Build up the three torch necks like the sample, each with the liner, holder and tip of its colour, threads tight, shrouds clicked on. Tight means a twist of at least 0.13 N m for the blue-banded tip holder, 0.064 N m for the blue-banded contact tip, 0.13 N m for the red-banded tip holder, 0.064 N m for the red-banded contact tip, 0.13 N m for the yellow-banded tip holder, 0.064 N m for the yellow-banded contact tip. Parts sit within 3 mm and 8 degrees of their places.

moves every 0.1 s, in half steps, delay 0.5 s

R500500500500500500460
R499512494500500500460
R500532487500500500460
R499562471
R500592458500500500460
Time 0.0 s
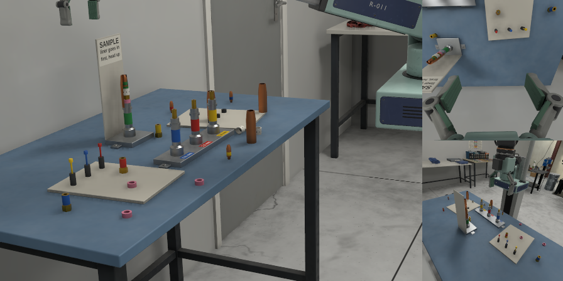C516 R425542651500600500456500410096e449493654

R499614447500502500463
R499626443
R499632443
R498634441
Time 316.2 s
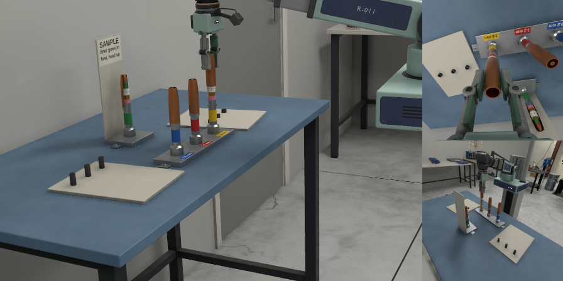C516 R498579702500600500443500418026e523528699

R500532500
R500522500
R500516500
hold
hold
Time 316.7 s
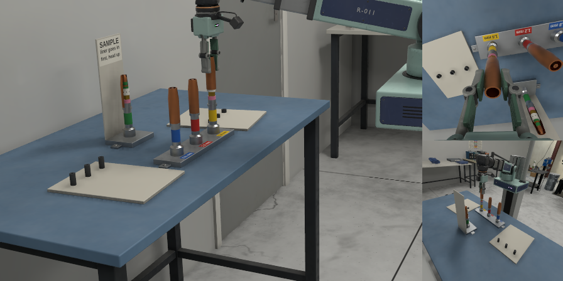C516 R498583702500600500443500418026e523531699

R500502500
hold
hold
hold
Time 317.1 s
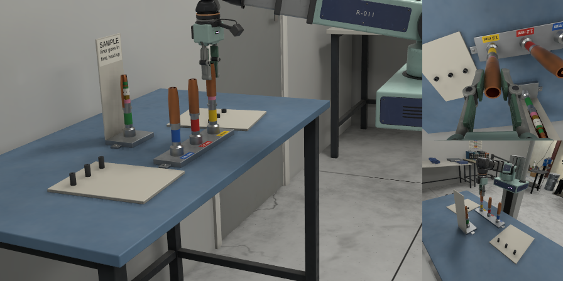C516 R498586702500600500443500418026e523534699

R501504502
R501508502
R503512501
R502514499
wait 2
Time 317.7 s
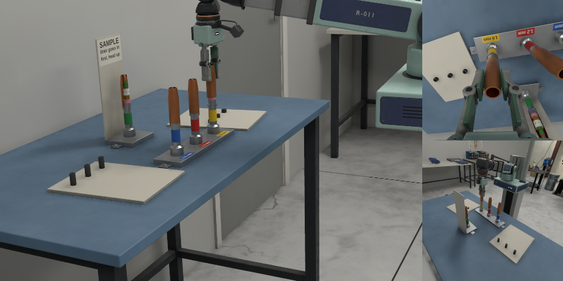C516 R498586703500600500443500418026e523534699

hold
R499502498
R499498498
hold
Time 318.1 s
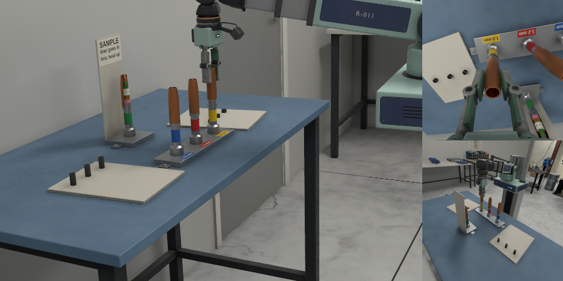C516 R499588703500600500443500418026e523535699

hold
R500502500
R500504500
R500506500
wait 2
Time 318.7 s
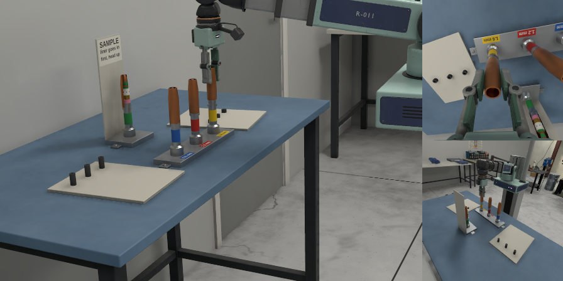C516 R499588702500600500443500418026e523535699

R498502501
R498498501
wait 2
R500502500
R500504500
R500506500
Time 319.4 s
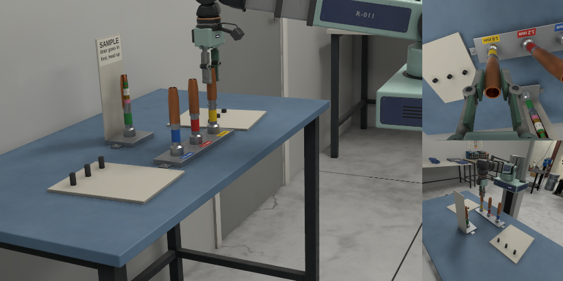C516 R498588702500600500443500418026e523535699

hold
hold
hold
R500508500
R500514500
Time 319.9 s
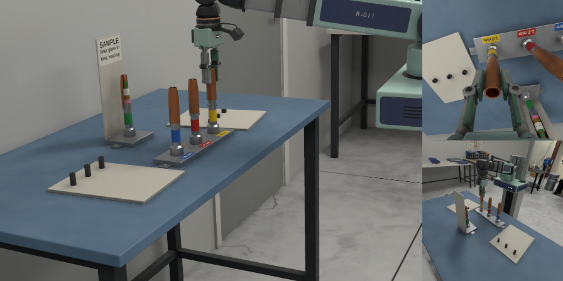C516 R498588703500600500443500418026e523536699

R500520500
R500518500
R500516500
R500520500
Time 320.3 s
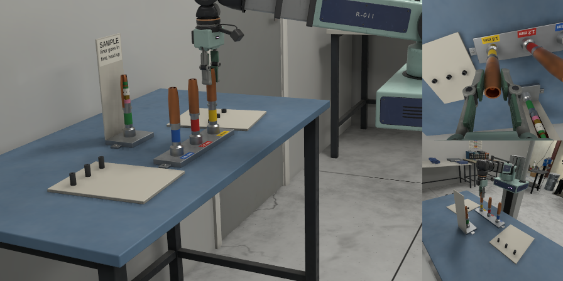C516 R498589703500600500443500418026e523536699

hold
R500518500
hold
hold
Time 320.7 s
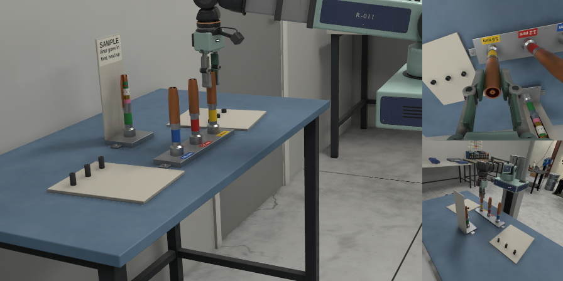C516 R498591703499600500443500418026e523538699

hold
R500508500
R500504500
R500498500
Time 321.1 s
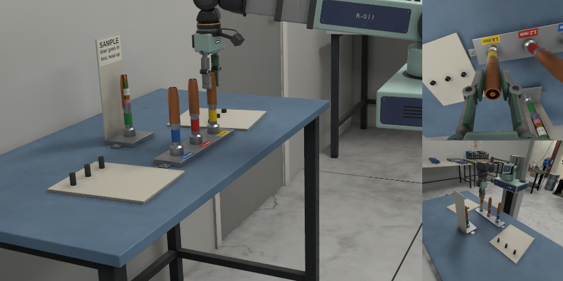C516 R498592703499600500443500418026e523539699

R500492500
hold
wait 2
R500492500500500500512
hold
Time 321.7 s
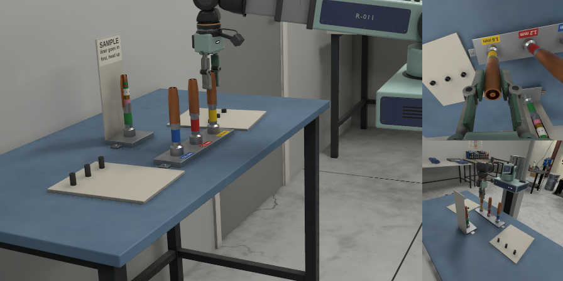C516 R498592703499600500443500418026e523538699

hold
hold
hold
hold
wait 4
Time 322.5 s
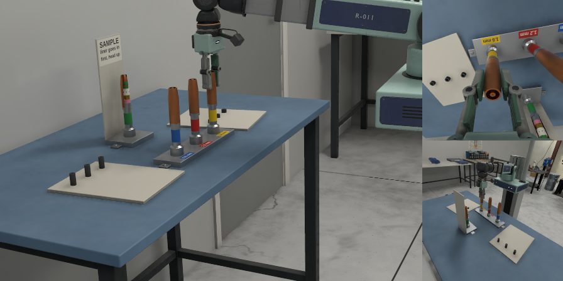C516 R498591703499600500443500418032e523538699

R500478500
R500454500
R502424499
R504406500
R513396498
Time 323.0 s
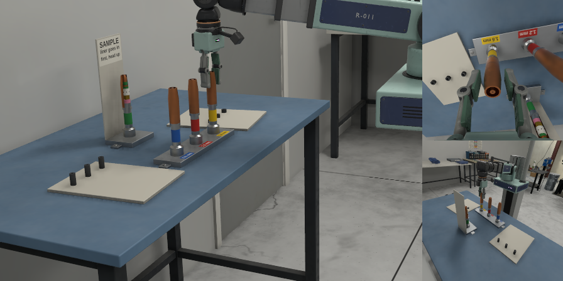C516 R498591703500600500443500418038e523538699

R523398498
R543420492
R562446490
R580472486
